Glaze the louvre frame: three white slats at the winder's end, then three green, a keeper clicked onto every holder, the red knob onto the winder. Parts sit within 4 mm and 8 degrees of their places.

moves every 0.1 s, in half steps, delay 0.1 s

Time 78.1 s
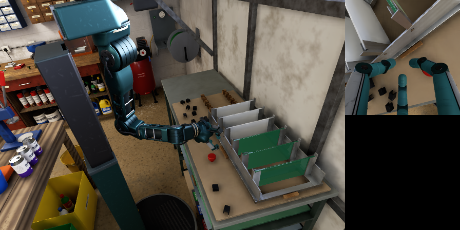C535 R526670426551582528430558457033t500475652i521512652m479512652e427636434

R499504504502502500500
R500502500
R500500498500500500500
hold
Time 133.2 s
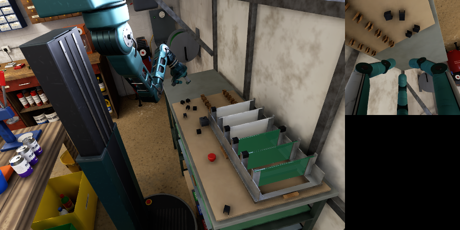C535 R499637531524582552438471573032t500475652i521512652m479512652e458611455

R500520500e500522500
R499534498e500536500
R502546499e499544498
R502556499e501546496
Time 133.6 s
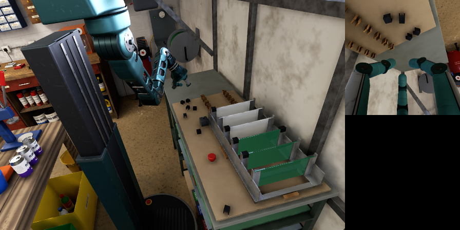C535 R499642531524582552438472573032t500475652i521512652m479512652e458615455

R500552500e499544496
R500544500e499542498
R500538500e500542500
R499542498e500542500
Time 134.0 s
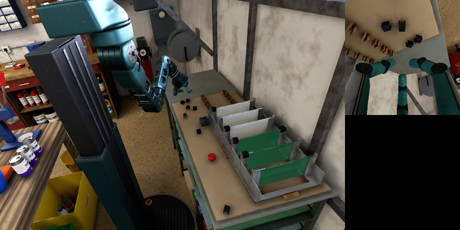C535 R499653531524582552438472573032t500475652i521512652m479512652e458625455

R500540500e500542500
R500542500e500542500
R500542500e500542500
R499540498e500542500
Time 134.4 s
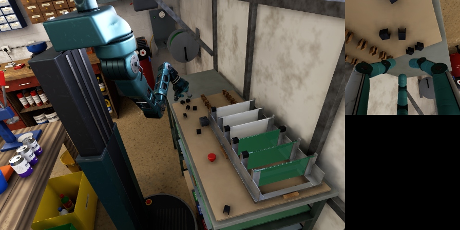C535 R499662531524582552438472573032t500475652i521512652m479512652e458634455

R500528500e501540504
R500514500e501526504
hold
hold
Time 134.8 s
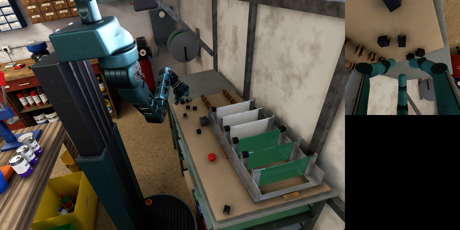C535 R499667531524582552438472573032t500475652i521512652m479512652e458642455

hold
hold
R500508500
R503516501
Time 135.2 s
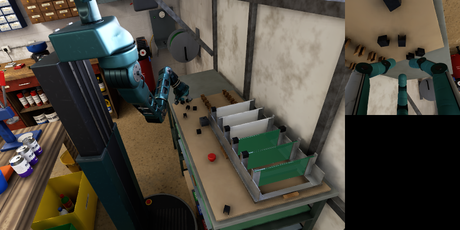C535 R499667531524582552438472573032t500475652i521512652m479512652e458642455

R503530501
R501542502
R500546500
R499544498
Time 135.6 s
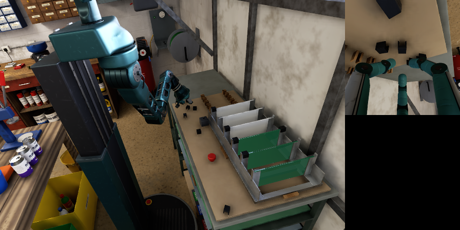C535 R499673531524582552438472573032t500475652i521512652m479512652e458642454

R499538498
R500530500
R500522500
R500518500501502502500t500503500i498499500m502499500
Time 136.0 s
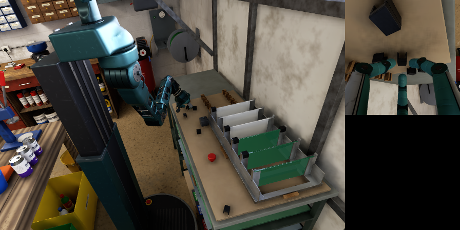C535 R499681531524582552438472573032t500475652i521512652m479512652e457644452

R500512500t500508500i494496500m507496500
R500506500500500500500t500502499i498499499m502499499
Rt500505498i493496497m507496497
Rt500508496i489494495m511494495
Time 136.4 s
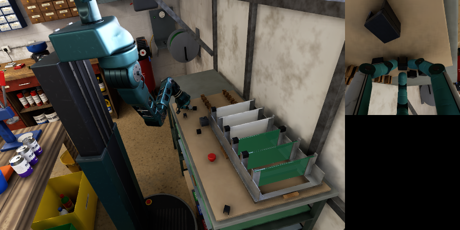C535 R499684531523582552438471573023t500480652i517510652m483510652e457644451

Rt500511496i487493494m512493494
hold
Rm506496497
Rt500506497i494496497m502499499
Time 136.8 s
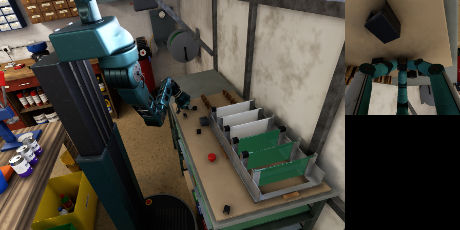C535 R499684531524582552438471573016t500482652i515509651m489506649e457644451

R500498500
R500490500
R503476497t500506498
R515458488499502498500
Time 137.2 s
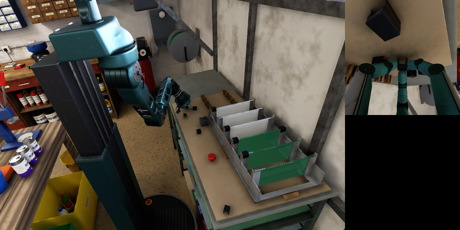C535 R499682531524582552438471573016t500481651i515509651m489506649e457644452

R530444477499506498500
R550440461499510496500
R568442448496514495500
R579450442496516495500t500507497i493495497m503498498
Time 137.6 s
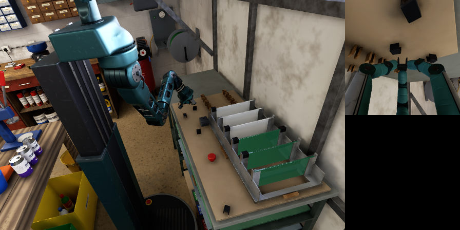C535 R507671525528582550442473577016t500481652i515509651m489506649e460643452

R583456441498516494500t500508496i492494496m504497497
R585462440498516494500t500509496i490493496m505496497
R585464440498516494500t500506497i494495497m502498498
R585466440498518494500i494495497m502498499
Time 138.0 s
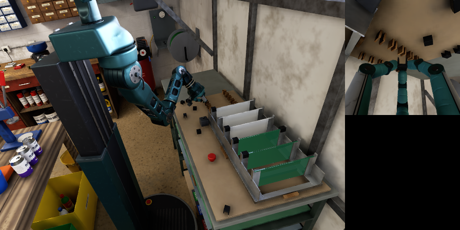C535 R525662512536582545450476583016t500482652i515509651m490506649e466643450

R584466438499518496500i494495497m502498499
R585466435499518496500i494495497m502498499
R585468435499520496500t500506498i494495497m502498499
R583474434499522496500i494495497m502498499
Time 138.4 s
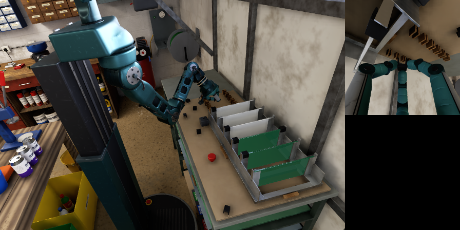C535 R544654498544581539461478589016t500481651i516509651m489506649e475640449

R584476432501522497500i494495497m502498499
R583482430502524499500i494495497m502498498
R581484429503526501500i494495497m502498498
R579488425503528501500i494494497m502498498
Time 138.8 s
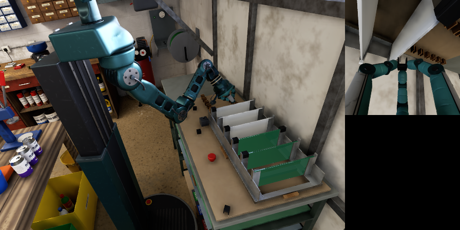C535 R559650485550580533474478594016t500481652i516509651m489506650e485637447

R579492425503530503500i494494497m502498499
R579494423505530502500i494494497m502497499
R579496423505530502500t500507497i494494496m503497498
R577500424504530501500t500506497i494494496m502497498
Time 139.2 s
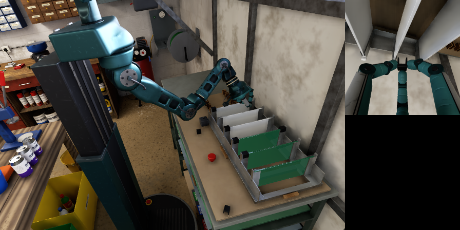C535 R579648467555581523497474597016t500481652i516509652m489506649e496631443

R575504426506530500500t500507497i494494496m503497498
R564508435506526500500t500508497i492493496m504496497
R551510448504522499500t500509496i491492495m505495496
R535512466502514499500i491492495m506495496
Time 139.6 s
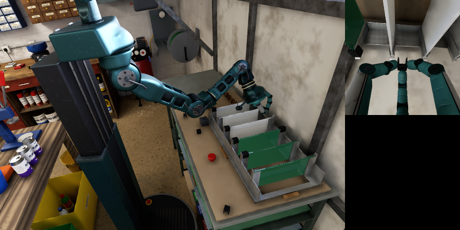C535 R594649451558580515517470594016t500481652i515509651m490506649e506625438

R519514481500508500500t500506497i495494497m502497498
R506508494500504500500i495494498m502497499
Ri495494497m502497498
R500500500i495494497m502497499
